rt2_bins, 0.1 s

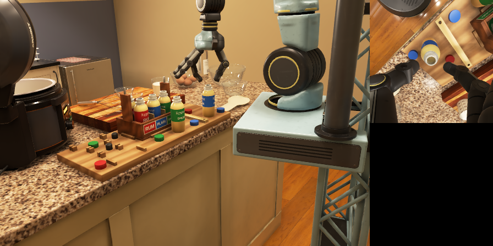R 405 -224 190, 4 3 -100, 87 49 5, 44, tips 0 -35 176, 30 123 158, 0 33 178, -30 125 157. Camera -44 982 470, 40 -85 -34, -91 -41 -5

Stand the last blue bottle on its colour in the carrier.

0 128 128 124 128 128 128 181 128 128 128 128 128 128 128 128 128 128 128 128
